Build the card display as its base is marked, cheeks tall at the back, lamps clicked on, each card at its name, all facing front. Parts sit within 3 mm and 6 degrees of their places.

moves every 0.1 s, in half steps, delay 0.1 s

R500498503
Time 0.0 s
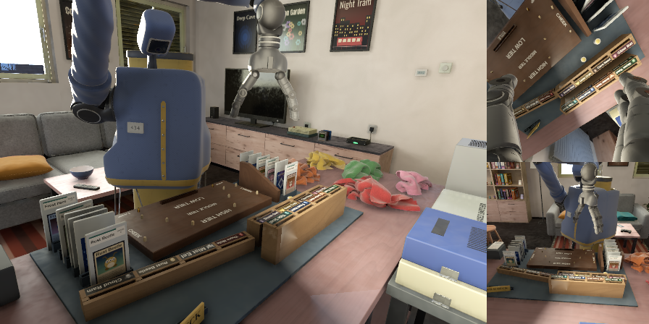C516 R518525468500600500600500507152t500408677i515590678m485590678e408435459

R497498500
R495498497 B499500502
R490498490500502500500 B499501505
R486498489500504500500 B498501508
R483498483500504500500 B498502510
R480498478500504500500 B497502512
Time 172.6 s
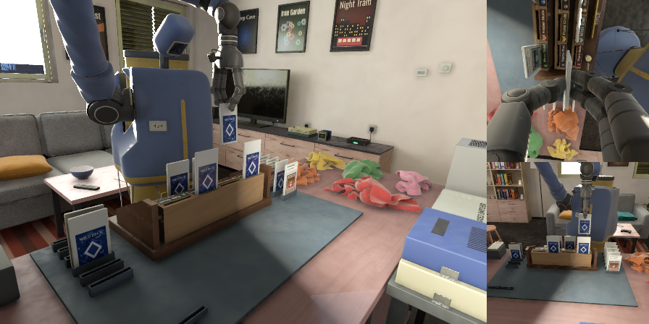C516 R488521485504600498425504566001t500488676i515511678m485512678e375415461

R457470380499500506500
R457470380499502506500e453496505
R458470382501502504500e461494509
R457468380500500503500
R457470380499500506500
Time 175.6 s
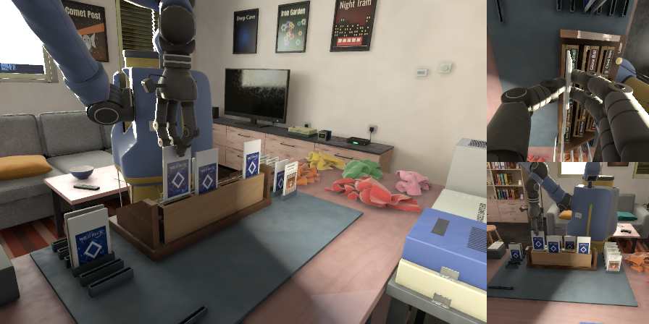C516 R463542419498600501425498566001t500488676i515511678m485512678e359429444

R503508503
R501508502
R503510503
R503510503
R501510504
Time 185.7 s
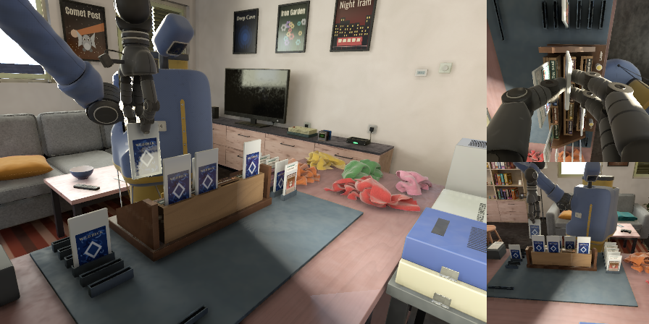C516 R446530431504600493428507569001t500488676i515512678m485512678e334431448

R602506597508498504500e606482491
R602506595508498504500e607484493
R602506595508498504500e611488495
R600514594507498505500e613496493
R593528589507498505500e611506490
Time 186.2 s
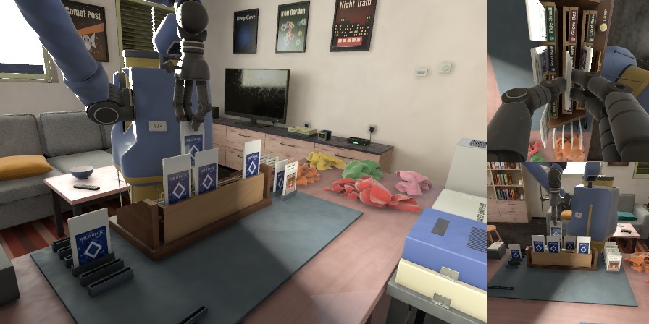C516 R475533457498600499427499568001t500488676i515512678m485512678e364425448

R573552567e590522478
R545572543504500502500e565534466
R521570519e536536465
R506550508e516530472
R501524504e501518482
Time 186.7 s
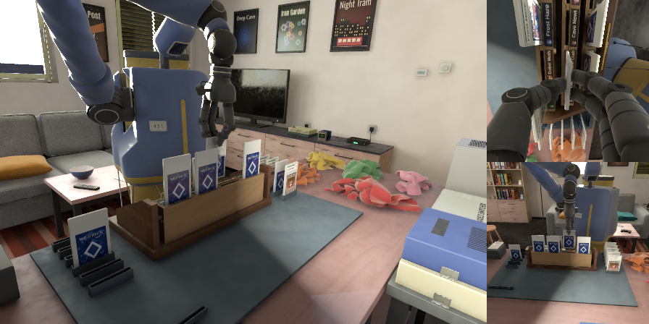C516 R483548465496600502427496568001t500488676i515512678m485512678e381431443

R501506504500500497500e497508490
hold
hold
R501500502
hold
hold
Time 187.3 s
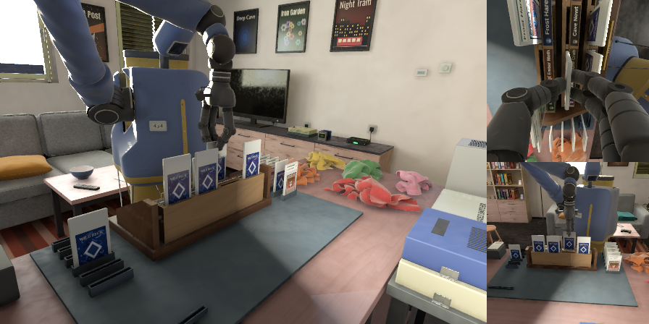C516 R483549465497600502427497568001t500488676i515512678m485512678e380432442

R501500502
hold
hold
hold
R498500504
R498504504500498500500
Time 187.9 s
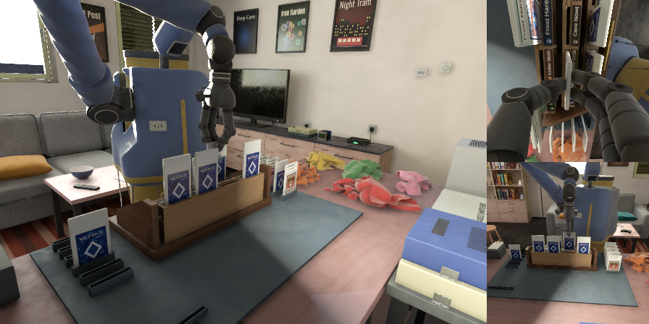C516 R483549465497600502427497568001t500488676i515512678m485512678e380432441

R498508504500496500500
R498510504
R501510504
R501508504
R500508503
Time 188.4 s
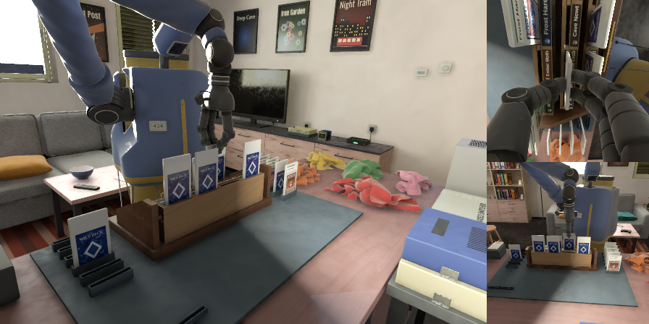C516 R483552465497600502426497567001t500488676i515512678m485512678e381433440

R500510503499500498500
R501510502
R503510503
R503510503
R501510504
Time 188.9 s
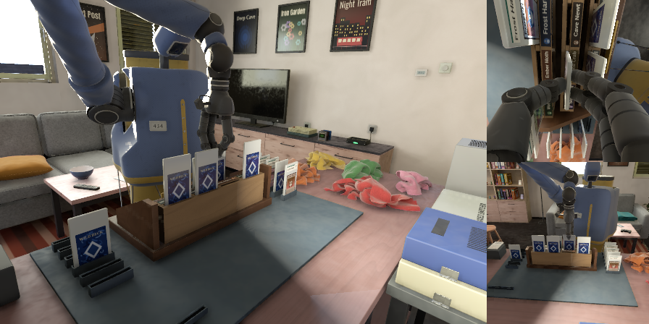C516 R483555465498600501426498567001t500488676i515512678m485512678e381435438

R500508503
hold
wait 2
R501498502
hold
hold
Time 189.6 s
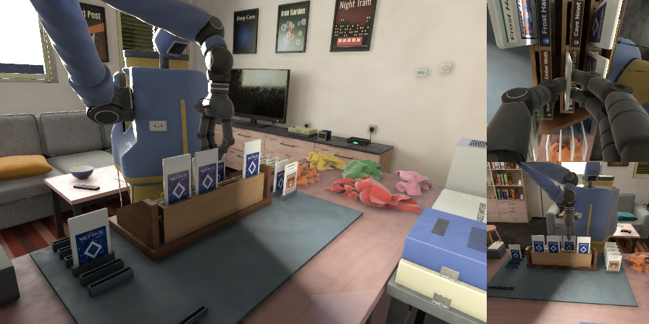C516 R483556465498600501426498567002t500487676i515512678m485512678e382436438

hold
Rt500513494i500488495m500488495
Rt500505498i500495498m500495498
Rt500499500i500501500m500501500
Rt500498500i500502500m500502500
Rt500497500i500503500m500503500
Rt500496500i500504500m500504500
Rt500493500i500506500m500506500
Rt500495500
R501498504
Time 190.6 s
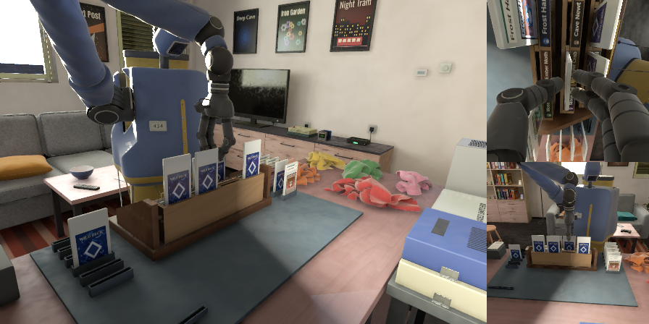C516 R483556465498600501426498567017t500479676i515519678m485519678e382436438

Rt500499500
hold
hold
hold
hold
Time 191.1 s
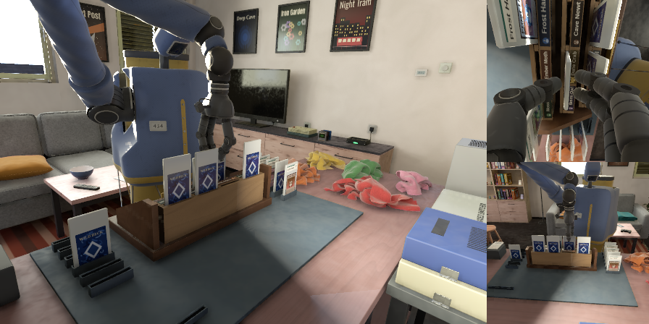C516 R483556465498600501426498567018t500479676i515520678m485520678e382436438

hold
hold
hold
R503476503
R503452503
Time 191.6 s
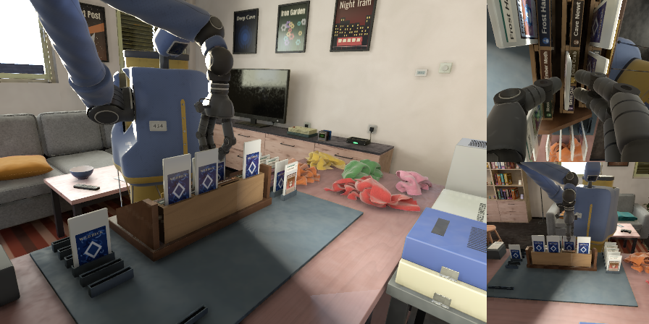C516 R483555465498600502426497567018t500479676i515520678m485520678e381435438

R505432509t500504499i500496499m500497499
R508428519t500501500i500499500m500498500
R524446552499500498500t500506498i500495499m500496499e515470534
R542472584496500498500t500499501i500501501m500500501
R554498608495498497500
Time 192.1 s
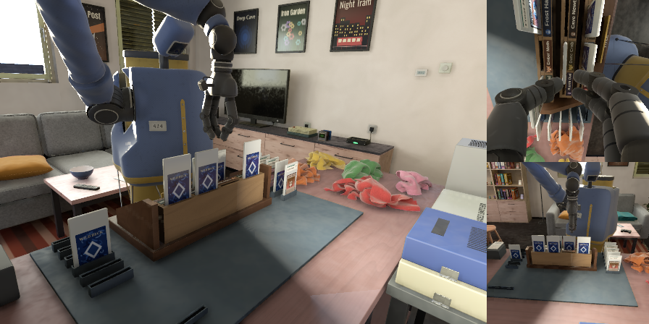C516 R487541475499600500426499567012t500483676i515516678m485517677e383427446

R560510619496498495500i500502500
R558516623498500494500t500499500i500501500e585498526
R558516623498500494500e590496535
R560516624497498493500e594496542
R560518624497498493500e597500547
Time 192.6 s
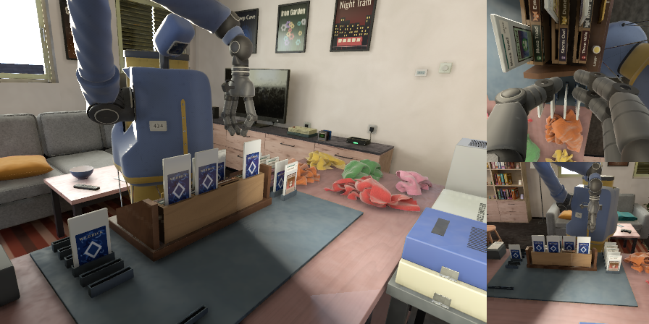C516 R503545505504600496425505566016t500480677i515518678m485518678e407425456

R558524623498500494500e600504553
R558532616498500494500
R545552590498500494500
R530568563
R515564531
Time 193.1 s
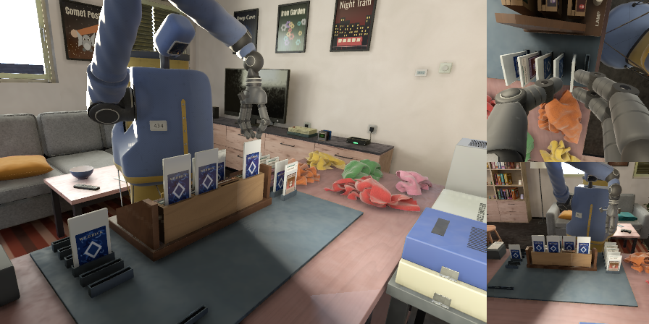C516 R515556531507599493425510566016t500480676i515518678m485518678e432428469

R506546513
R500522503
hold
hold
hold
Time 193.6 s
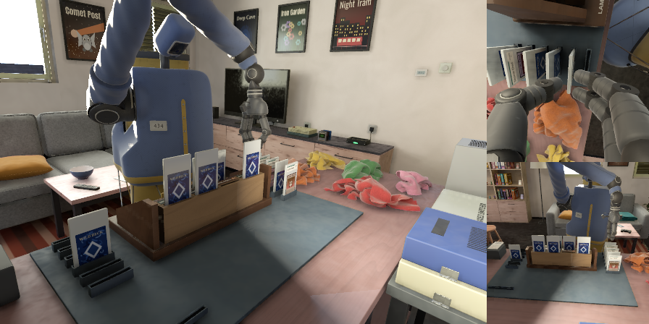C516 R516562533508599494425510566016t500480676i515518678m485518678e437432468

hold
hold
hold
R498500501
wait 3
R500516500e505502503
